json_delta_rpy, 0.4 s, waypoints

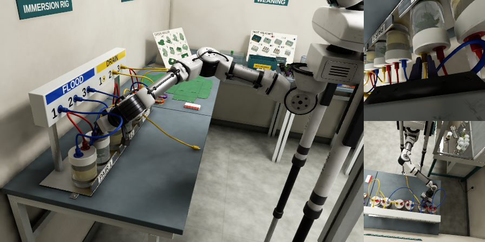R 915 203 156, 67 -35 -66, 42 91 -5, 14. Camera 484 960 668, 16 -86 -48, -97 -22 8

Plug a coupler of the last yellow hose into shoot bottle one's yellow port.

{"arm": {"position": {"x": 1.9, "y": -1.0, "z": -29.0}, "rotation": {"roll": 1.1, "pitch": 3.6, "yaw": 0.0}, "grip": 0.00}}
